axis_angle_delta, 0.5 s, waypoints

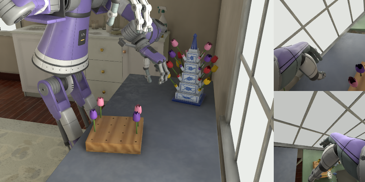R 538 -430 526, 0 0 -100, 97 -26 0, 96, tips 15 -12 123, 21 106 124, 4 106 125, -13 107 122. L 443 -47 242, 12 -5 -99, -99 8 -13, 37, tips 15 -21 124, 24 -73 126, 6 -73 126, -10 -40 66. Base. Camera 836 -944 622, -43 81 -40, 88 47 1

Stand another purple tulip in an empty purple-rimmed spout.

right position: 0.0 0.0 0.0; rotation: 0.99 0.07 0.14 0.1
left position: -2.7 -10.9 -7.8; rotation: 0.36 -0.47 -0.81 5.9; gripper: 3.7; thumb: 0.0 0.0 0.0; index: 0.0 0.0 0.0; middle: 0.0 0.0 0.0; ring: 0.0 0.0 0.0
base: 0.0 0.0 0.0
